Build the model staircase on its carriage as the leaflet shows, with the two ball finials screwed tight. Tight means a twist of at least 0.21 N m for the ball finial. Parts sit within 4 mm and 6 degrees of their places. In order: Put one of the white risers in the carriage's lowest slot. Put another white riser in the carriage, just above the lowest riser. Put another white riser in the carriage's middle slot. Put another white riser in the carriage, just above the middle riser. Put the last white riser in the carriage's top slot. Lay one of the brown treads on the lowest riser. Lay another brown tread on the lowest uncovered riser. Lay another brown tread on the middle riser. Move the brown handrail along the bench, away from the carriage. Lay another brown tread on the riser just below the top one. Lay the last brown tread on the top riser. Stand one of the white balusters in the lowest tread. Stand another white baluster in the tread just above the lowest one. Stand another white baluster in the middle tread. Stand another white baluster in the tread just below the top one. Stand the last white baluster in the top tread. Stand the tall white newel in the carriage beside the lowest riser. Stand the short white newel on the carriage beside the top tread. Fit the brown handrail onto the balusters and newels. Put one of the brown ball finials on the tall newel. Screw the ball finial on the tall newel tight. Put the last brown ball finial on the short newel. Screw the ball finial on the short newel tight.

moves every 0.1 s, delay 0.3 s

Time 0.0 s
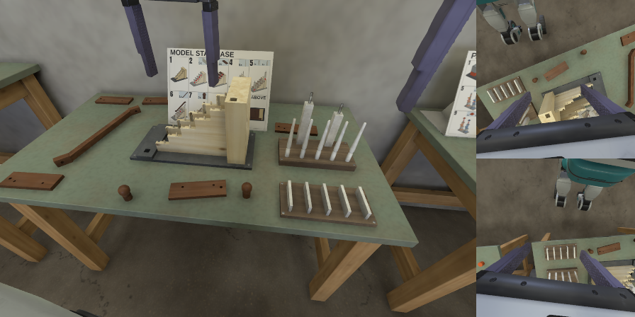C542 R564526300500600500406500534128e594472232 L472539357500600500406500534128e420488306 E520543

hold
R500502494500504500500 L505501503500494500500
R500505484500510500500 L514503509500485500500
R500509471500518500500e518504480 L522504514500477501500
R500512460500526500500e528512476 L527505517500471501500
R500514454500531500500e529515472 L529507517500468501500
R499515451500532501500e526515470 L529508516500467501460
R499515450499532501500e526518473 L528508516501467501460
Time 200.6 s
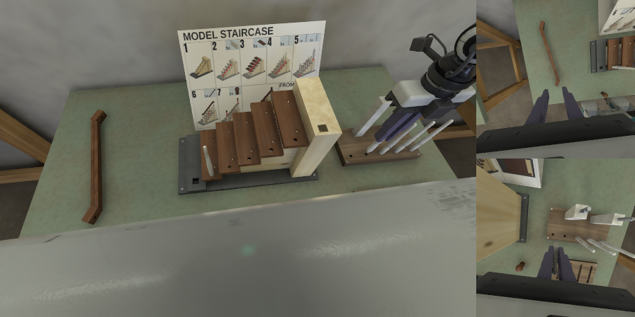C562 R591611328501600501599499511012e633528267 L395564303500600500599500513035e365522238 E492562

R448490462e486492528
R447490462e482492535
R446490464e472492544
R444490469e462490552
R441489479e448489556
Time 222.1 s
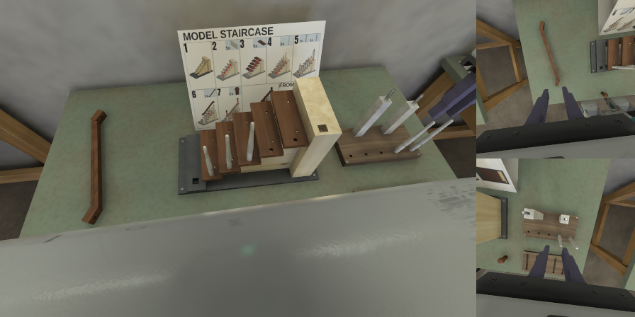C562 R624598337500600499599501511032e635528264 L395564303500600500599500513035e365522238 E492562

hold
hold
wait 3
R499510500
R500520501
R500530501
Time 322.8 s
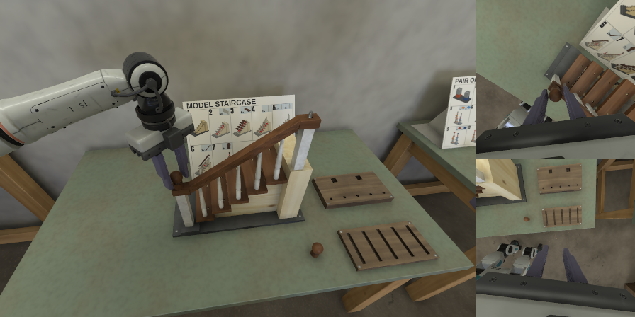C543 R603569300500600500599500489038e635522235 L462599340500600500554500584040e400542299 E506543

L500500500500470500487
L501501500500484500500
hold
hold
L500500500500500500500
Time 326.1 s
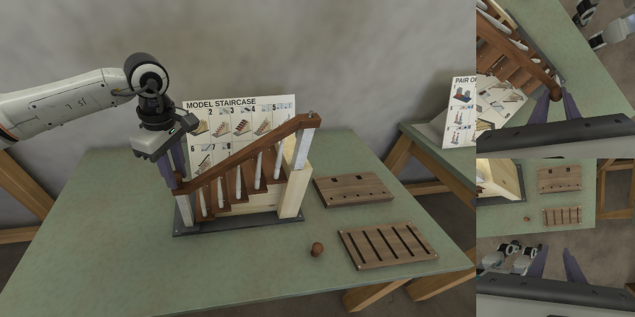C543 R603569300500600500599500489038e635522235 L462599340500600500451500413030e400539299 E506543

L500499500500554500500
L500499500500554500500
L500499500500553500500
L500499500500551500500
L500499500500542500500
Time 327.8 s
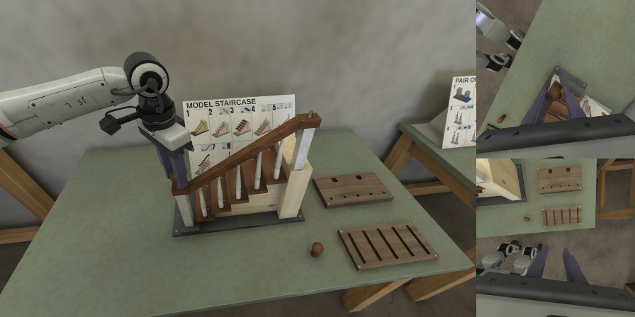C543 R603569300500600500599500489038e635522235 L462599340500600500425500566040e400539299 E506543

L500500500500449500500
L500500500500448500500
L500500500500448500500
L500500500500448500500
L500500500500448500500e501498501
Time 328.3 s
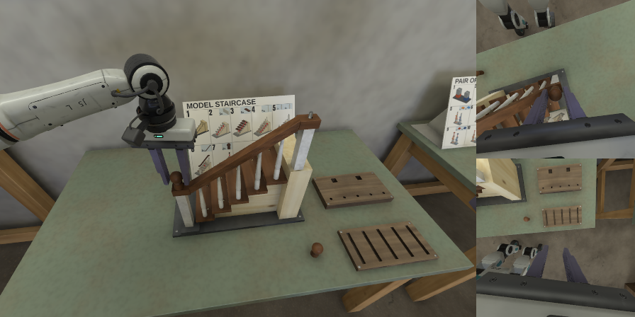C543 R603570300500600500599500489038e635522235 L462600340500600500400500493040e400539299 E506543

L500500500500448500500
L500499500500448500500
L500500500500448500500
L500500500500448500500
L500500500500448500500
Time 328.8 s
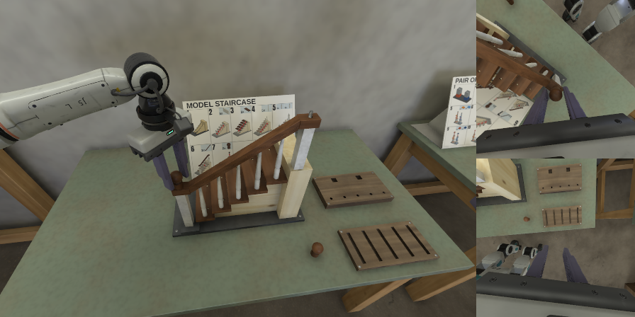C543 R603569300500600500599500489038e635522235 L462599340500600500451500413040e400539299 E506543

L500500500500448500500
L500500500500448501500
L500500500500448501500
L500500500500449500500
L500500500500449500500
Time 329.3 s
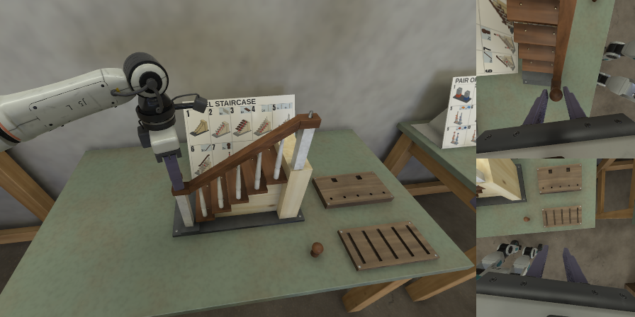C543 R603569300500600500599500489038e635522235 L462599341500600499546500411040e400540299 E506543

L500500500500448500500
L501500500500448500500
L500500500500448501500e500499500
L500500500500448501500
L500500500501448500500
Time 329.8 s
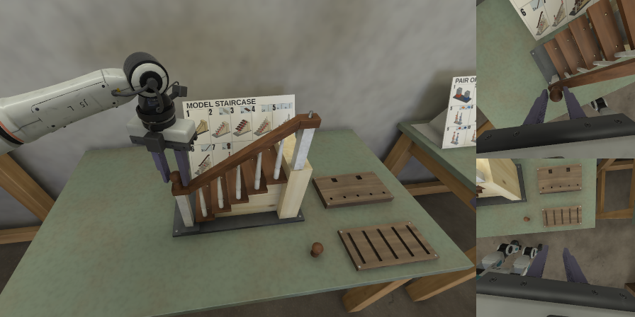C543 R603569300500600500599500489038e635522235 L462599341500600499599500489040e400542299 E506543

L500501499500448500500
L500500500500448500500
L500500500500448501500
L500500500500450501500
L500500500500459500500
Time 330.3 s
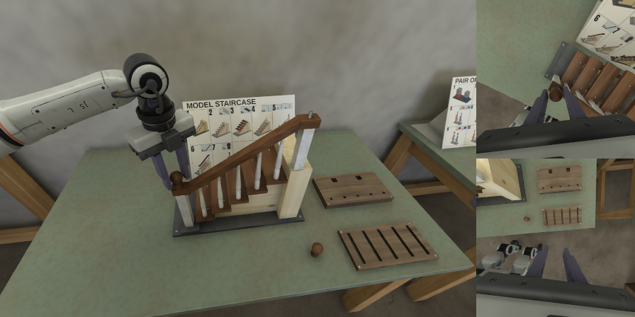C543 R603569300500600500599500489038e635522235 L462599340500600499564500577040e400542299 E506543

L500500500500471500460
L500501500500484500500
hold
hold
hold
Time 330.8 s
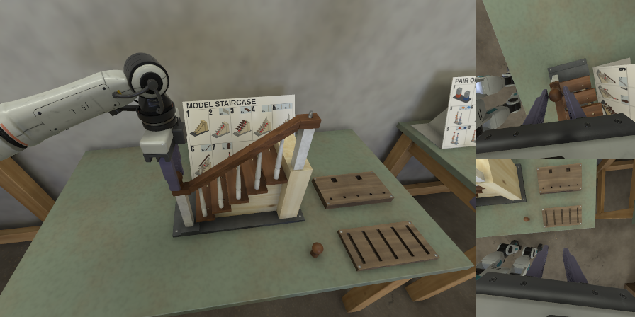C543 R603569300500600500599500489038e635522235 L462599340500600500495500600040e401544299 E506543

hold
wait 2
L500500500500511500500
L500500500500524500500
L500500500500537500500
L500500500500548500500
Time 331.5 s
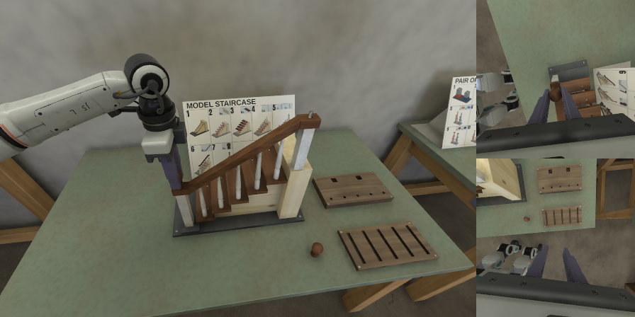C543 R603569300500600500599500489038e635522235 L462600340500600500493500600029e401544299 E506543

L500500500500552500500
L500500500500553500500e500494501
L500500500500553500500
L500500500500553500500
L500500500500553500500
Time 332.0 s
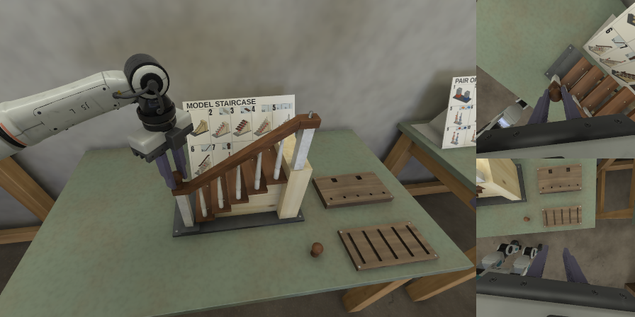C543 R603569300500600500599500489038e635522235 L462600340500600500561500579029e401543299 E506543

L500500500500553500500
L500500500500553500500
L499500500500551500500
L499500500500543500500
L500500500500535500500
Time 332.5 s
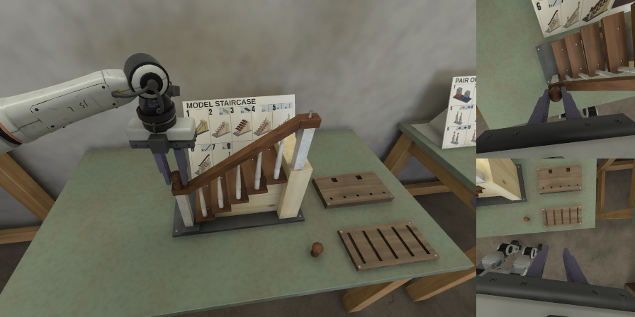C543 R603569300500600500599500489038e635522235 L462600340500600500600500490029e400541299 E506543

L500500500500531500500
L500500500500530500500
L500500500500529500500
L500499500500529500500
L500499500500530500500
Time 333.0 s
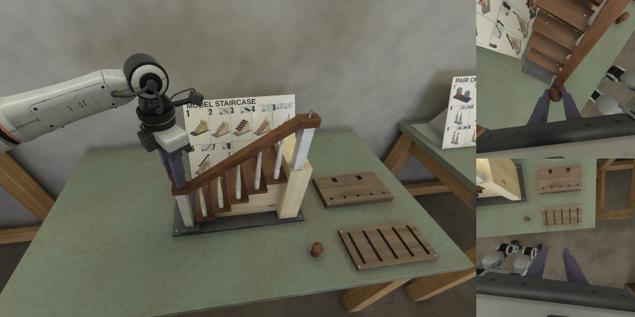C543 R603569300500600500599500489038e635522235 L462600340500600500564500423029e400541299 E506543

L500499500500530500500
L500499500500530500500
L500499500500530500500
L500499500500530500500
L500500500500500500500
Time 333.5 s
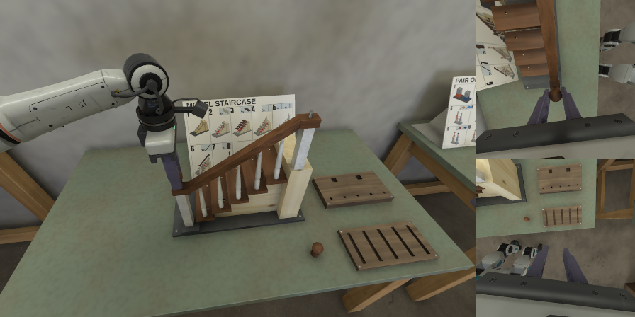C543 R603569300500600500599500489038e635522235 L462600340500600500513500401029e400540299 E506543

hold
hold
hold
hold
L500500500500501500500
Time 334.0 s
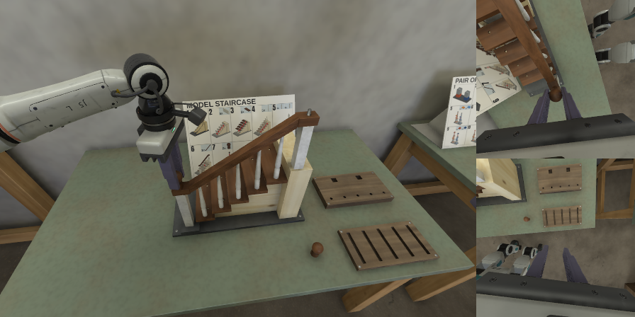C543 R603569300500600500599500489038e635522235 L462600340500600500490500400029e400540299 E506543

L500500500500510500500
L500500500500518500500
L500500500500514500500
hold
hold
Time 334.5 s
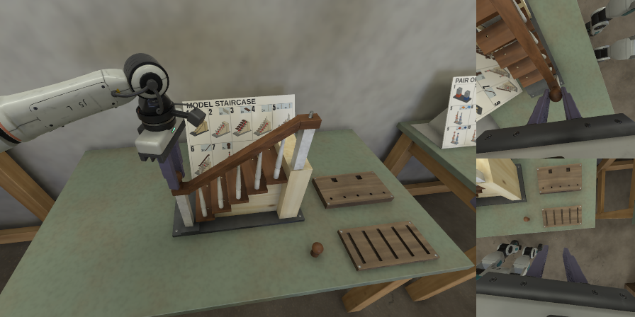C543 R603569300500600500599500489038e635522235 L462600340500600500482500402029e400540299 E506543

L500500500500502500500
hold
hold
hold
hold
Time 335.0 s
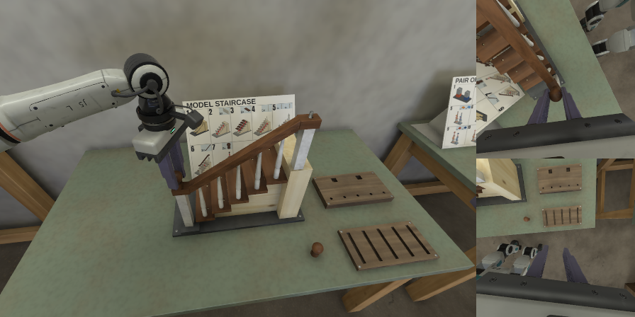C543 R603569300500600500599500489038e635522235 L462600340500600500474500404029e400540299 E506543

hold
R494509502502499500522 L500500500500501500516
R487520506504498500500
R478533509506497500500
R471543513508495500500
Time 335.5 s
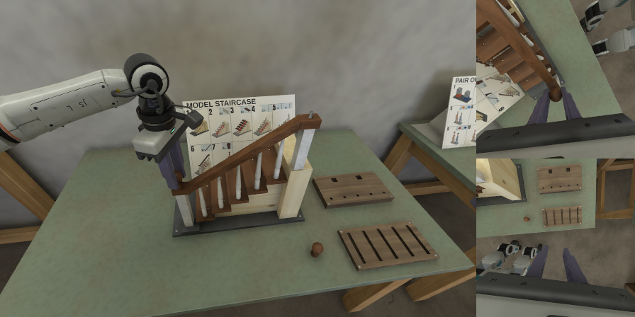C543 R603569300500600500599500490038e635522235 L462600340500600500474500404029e400540299 E506543

R466549514509494501500
R464552515510494501500 L500499500
R464552516510494501500e496509517 L500491500
R464552515510494501500e495509520 L499482499500499500500
R463552515511495501500e493513524 L495476498500494500500
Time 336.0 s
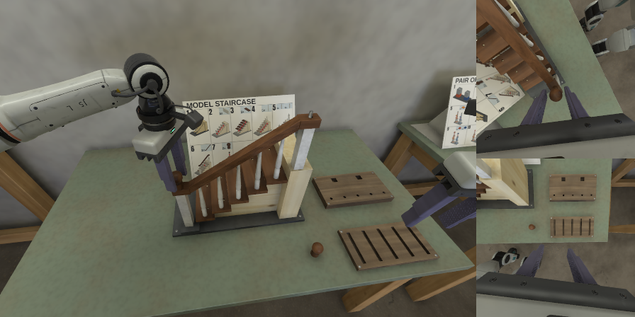C543 R589591306500599513600501498060e635526237 L462600340500600500473500404045e400540299 E506543

R463553515511495501500e489517530 L490474496500487500500
R464552516511494501500 L482473492500479500500
R465549515510494501500 L476473489500472500500
R471541511508495500500 L473474489500468500500e478483484
R479531509507497500500 L474475489500467500500e478479482
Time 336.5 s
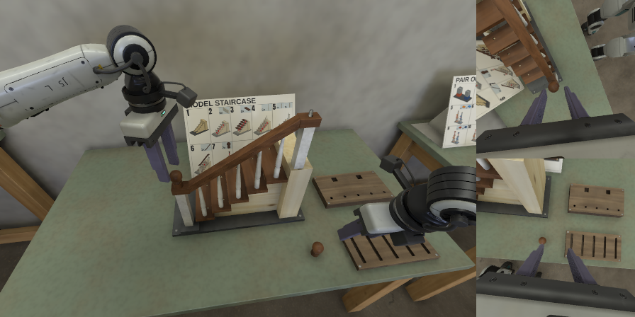C543 R569619314497595531600501508060e631532250 L459588339500600500487500401045e399536298 E506543

R489524506 L473477488499467500500e480484482
R496518502502499501500 L472480487499468500500
R499509501 L471483487499468500500
L469487487499467500500
L468491486500467500500
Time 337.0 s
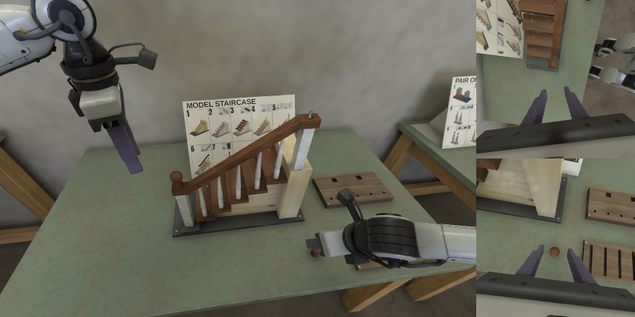C543 R557639319494591541599500515060e623545263 L444575333500600500546500411045e387528289 E506543

L467494486500468501500
L466497485499468501500
L467500486499469500500
L471501488500473500500
L477501490500480500500
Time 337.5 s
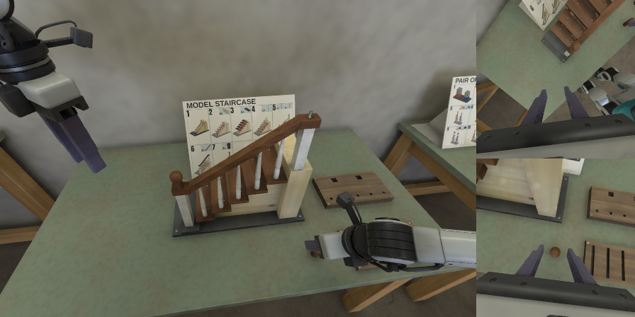C543 R557640319493591542599500515060e623546263 L426569325500600500589500454045e377527277 E506543

L488501494500489501500
hold
hold
L500500501
hold
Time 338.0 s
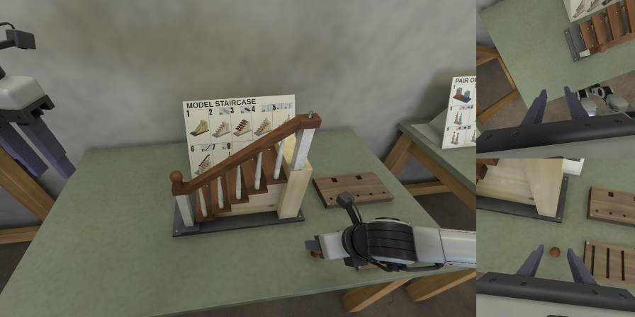C543 R557640319493591542599500515060e623546263 L415569320500600501600500491045e370529266 E506543

R499501501
R499503502
R500505502500501499500
R500506501
R500506501500500500500
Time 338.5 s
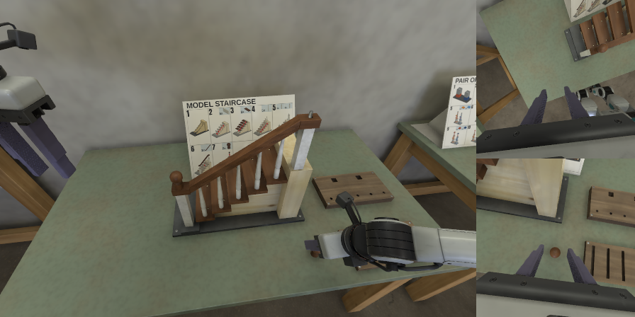C543 R557641320493591542599500515060e623546263 L415569320500600500600500490045e370529266 E506543

R500505500
R500505500
R500506500
R500506500
R500505500
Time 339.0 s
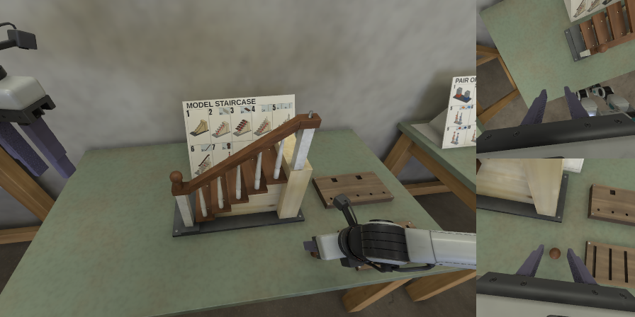C543 R557643320494591542599500515060e622548264 L415569320500600500600500490045e370529266 E506543

R500505500
R500505500
R500506500
R500506500
R500505500
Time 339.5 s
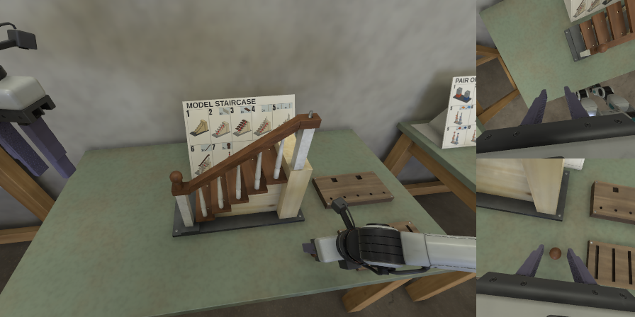C543 R557647320494591542599500515060e621550264 L415569320500600500600500490045e370529266 E506543

R500505500
R500504500
hold
hold
R500500500500500500460
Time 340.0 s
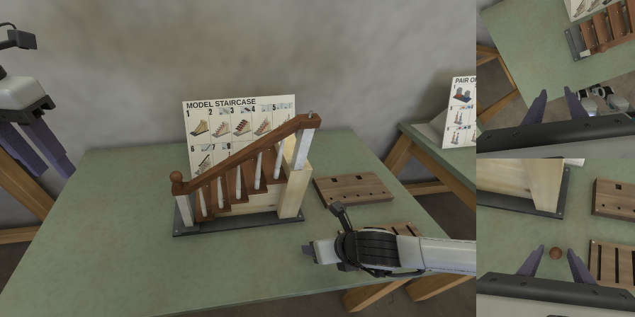C543 R557650320494591542599500515060e620551264 L415569320500600500600500490045e370529266 E506543

R500500500500500500460
R500500500500500500460
hold
R500500500500500500460
R500500500500500500470
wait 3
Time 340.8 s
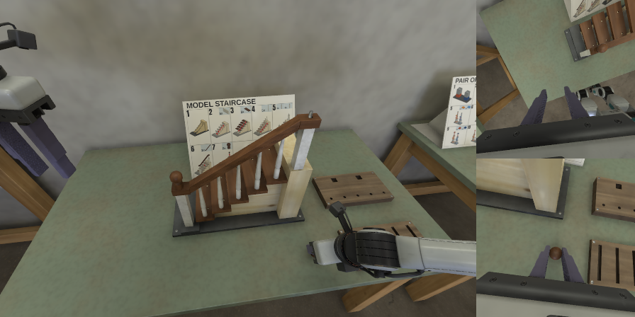C543 R557650320494591542599500515029e620552264 L415569320500600500600500490045e370529266 E506543

hold
R500490500
R499477501
R497462505e504477502
R495450509
R494441511
R494436511
R494435511e499468503 Le500501500
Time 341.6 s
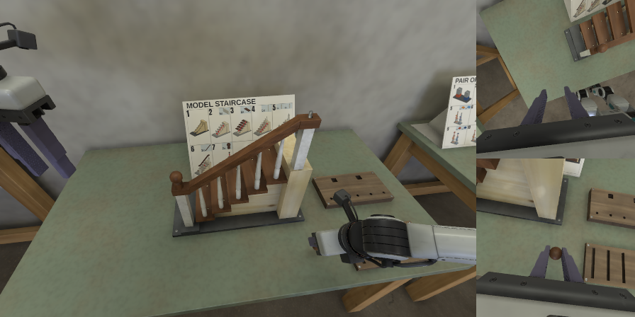C543 R556637322494590542599500515029e622547264 L415569320500600500600500490045e370529266 E506543

R493435511500501500500e498467503
R493435512e496469503
R494436511e494471504 Le501498498
R494436512e492472504
R493436512e489471505
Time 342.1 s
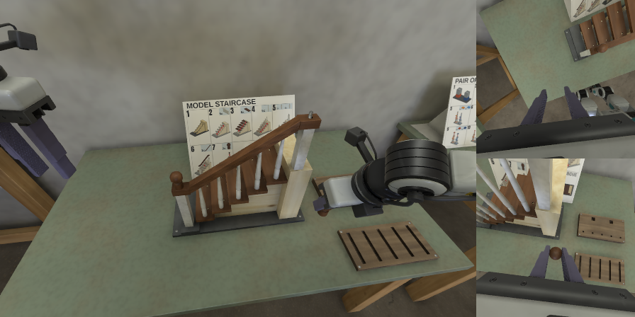C543 R552602328494590542599500514029e622530265 L415570320500600500600500490045e370529266 E506543

R493436512
R492437514500501500500
R487442523
R482449532
R480462535
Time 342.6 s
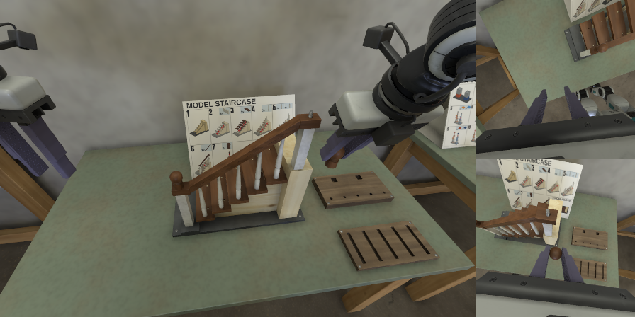C543 R549566334494591542599500514029e618514267 L415569320500600500600500490045e370528266 E506543

R482475532
R489492521
R495505511
R499507504
R500503501
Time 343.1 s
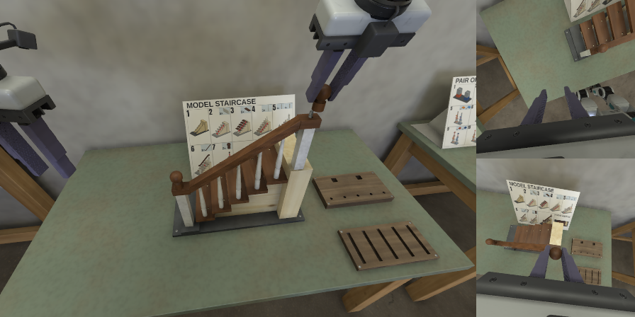C543 R540545350495591541599500513029e602503277 L415569320500600500600500490045e370528266 E506543

hold
hold
hold
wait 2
R500501501
R500503502500501500500
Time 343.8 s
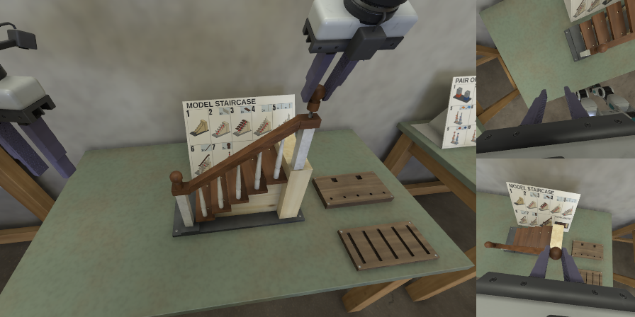C543 R539547352495591542599500513029e600504279 L415569320500600500600500490045e370528266 E506543

hold
R499503500
R499503500
R500503500
R501503500
R500503500
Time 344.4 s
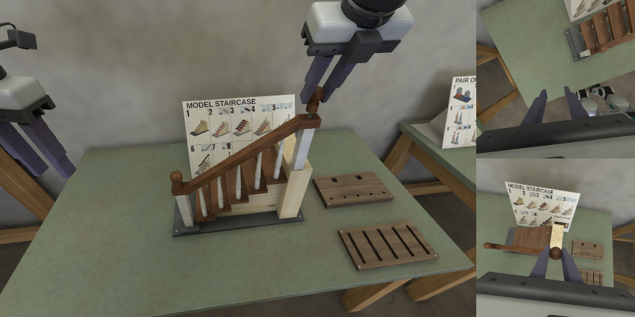C543 R539548352495591542599500512029e600504279 L415569320500600500600500490045e370528266 E506543

R500502500
hold
R500500500
hold
hold
R500502500
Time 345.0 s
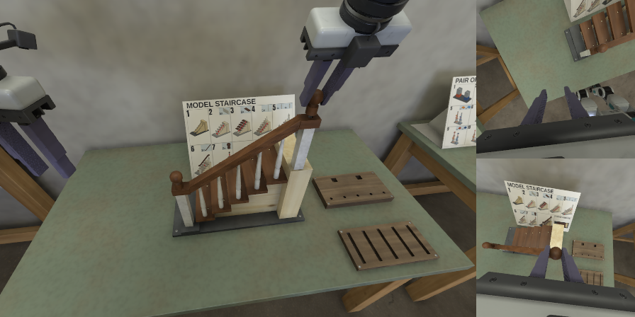C543 R539549352495591542599500512029e600505279 L415569320500600500600500490045e370528266 E506543

R500504500
R500504500
R500504500
hold
R500500500
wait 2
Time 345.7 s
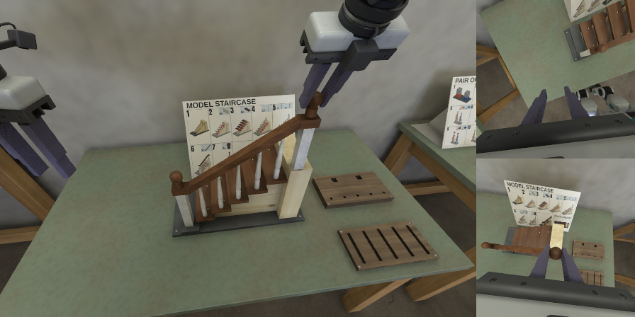C543 R539551352495591542599500512029e601506279 L415569320500600500600500490045e370528266 E506543

hold
hold
hold
R500500500500500500516
hold
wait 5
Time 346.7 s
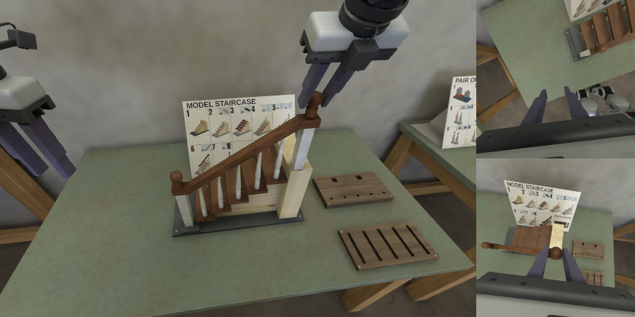C543 R539551352495591542599500512044e600506279 L415569320500600500600500490045e370528266 E506543

R500500500499498500500
R499500500499495500500
R499500499498489499500
R500500499496484499500
R499500499495479499500
R499501499494474498500
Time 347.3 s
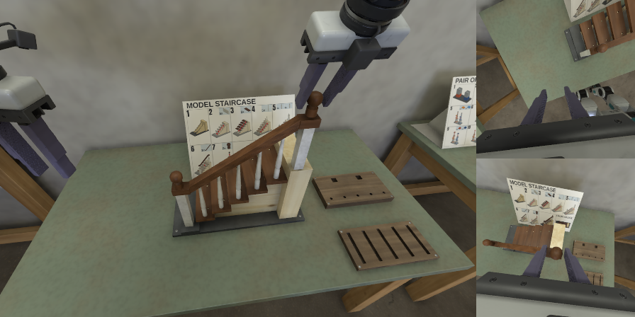C543 R539551352493591541598500518045e601506279 L415569320500600500600500490045e370528266 E506543

R499501499494468496500
R499500498493464495500
R499501498493460493500
R500500498494457492500
R500500498496455491500
